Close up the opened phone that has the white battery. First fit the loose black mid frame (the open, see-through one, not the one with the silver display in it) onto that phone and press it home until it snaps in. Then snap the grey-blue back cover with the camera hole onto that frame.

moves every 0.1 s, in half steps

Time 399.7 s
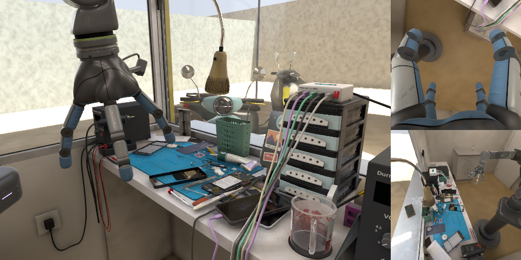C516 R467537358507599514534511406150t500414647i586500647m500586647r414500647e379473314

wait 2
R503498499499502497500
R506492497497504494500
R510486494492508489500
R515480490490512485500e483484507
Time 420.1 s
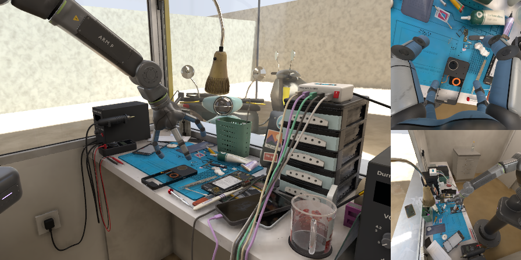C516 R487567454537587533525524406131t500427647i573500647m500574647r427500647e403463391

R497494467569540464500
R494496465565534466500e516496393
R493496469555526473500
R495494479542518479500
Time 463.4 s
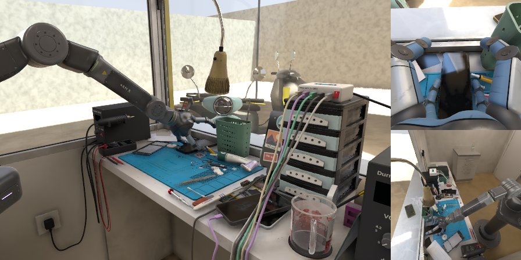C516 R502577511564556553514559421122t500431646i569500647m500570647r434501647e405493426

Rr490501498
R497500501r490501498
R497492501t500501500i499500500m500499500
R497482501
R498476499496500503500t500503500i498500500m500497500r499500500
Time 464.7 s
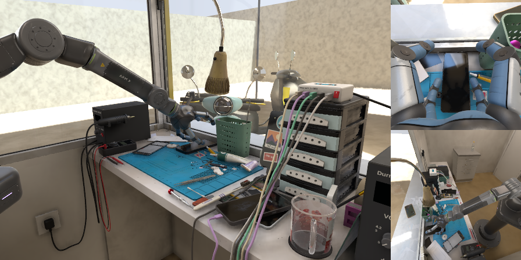C516 R502572511559563550511555417105t500438647i560500647m500559647r439500647e402491428

R500496500494500508500t500504500i496500500r504500500
R501498498495500506500t500503500i497500500m500497500r504500500
R500496500495500504500t500503500r504500500
R498498499495500504500t500503500
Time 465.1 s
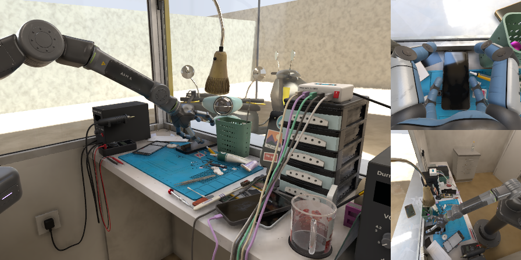C516 R502572511557567547508553415098t500442647i556500647m500556647r443500647e402491428

R500498500t500499500i498500500m500498500
Rt500503500i492500500m500492500r507500500
Rt500502500i499500500m499500500r501500500
Ri502500500m500502500r499500500
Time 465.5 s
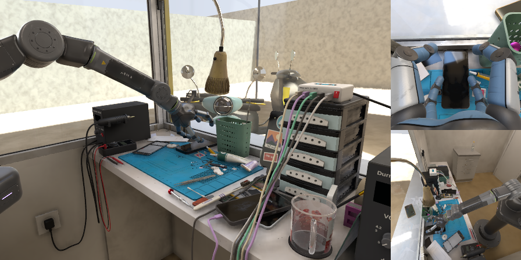C516 R502572511556568547508552415092t500444647i552500647m500552647r447500647e401492429

hold
hold
hold
R498502499i499500500m500499500r501500500
R498504499t500506499i491500499m500491499r509500499
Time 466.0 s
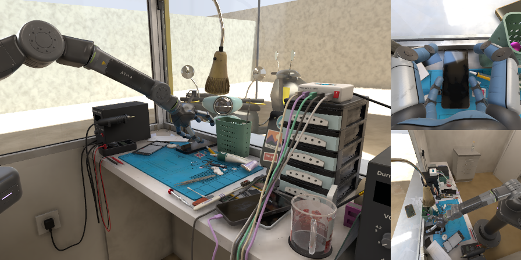C516 R502572511556568547508552415094t500445647i555500647m500555647r445500647e401492429

R496508498t500502500i498500500m500498500r502500500
R497510496500502500500t500506499i492500499m500491499r508500499
R497514496t500517498i478500496m500477496r522500496
R497514496t500501500i499500500m500499500r501500500
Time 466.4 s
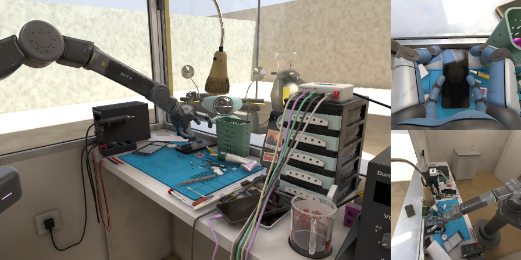C516 R501573510556568546507552415072t500454646i543500646m500543645r457500646e401492429

R496518498t500497501i505500501r495500501
R496520498t500494501
R496522498
R499522497m500501500
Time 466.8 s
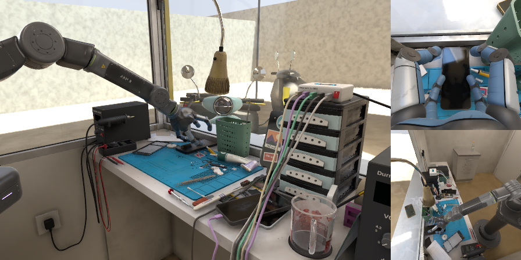C516 R501576510557568546507552415080t500452646i548500647m500548646r453500647e401493429

R501522498
R500522500
R500524500
R500528500m499502501
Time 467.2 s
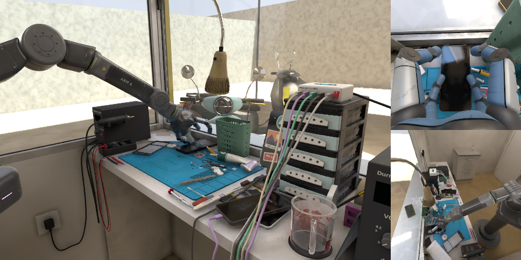C516 R501578510557568546507552415077t500452646i548500647m502545646r455498646e402494430

R500530500m497504501r496503501
R500532500r494504501
R498532499m495507502r492505502
Rm494509502r491506502
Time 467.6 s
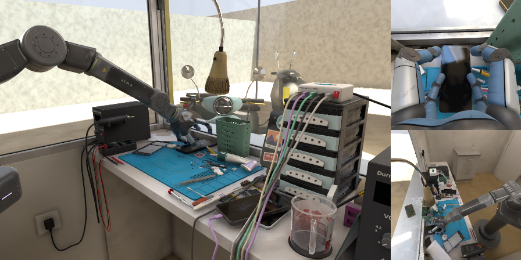C516 R501579510557568546507552415074t500452646i548500647m505542645r458495645e402495430

R499530497m494510503r489506502
Rm493512503r488507502
Rm492513503r486508503
Rm492514502r485508502
Rm491515502r485509502
Rm490516502r484510502
Rm490517502r483510502
